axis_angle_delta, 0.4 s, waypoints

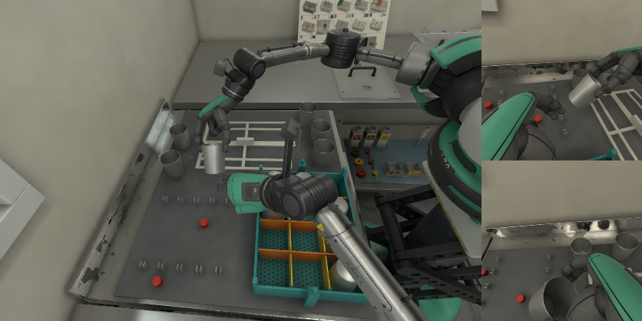R 675 -46 173, -5 65 -76, 93 -25 -27, 51, tips 15 13 124, 24 79 125, 6 79 125, -10 41 57, -21 40 52. L 573 60 174, -3 -65 -76, -100 -4 8, 80, tips 15 1 124, 24 -94 126, 6 -94 126, -10 -41 66, -21 -39 59. Base. Camera 533 398 624, 11 -66 -74, -99 -9 -7

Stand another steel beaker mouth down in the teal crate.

right position: -2.1 0.4 4.3; rotation: 0.98 0.14 -0.12 28.7; gripper: 3.6; thumb: 0.1 2.2 -0.4; index: -0.1 -1.2 -0.2; middle: 0.0 -1.1 -0.3; ring: 0.0 0.1 -0.1; little: 0.0 0.0 0.0
left position: 3.8 0.3 4.2; rotation: -0.99 0.09 0.09 29.0; gripper: 8.0; thumb: 0.0 0.0 0.0; index: 0.0 0.0 0.0; middle: 0.0 0.0 0.0; ring: 0.0 0.0 0.0; little: 0.0 0.0 -0.1
base: 0.0 0.0 0.0
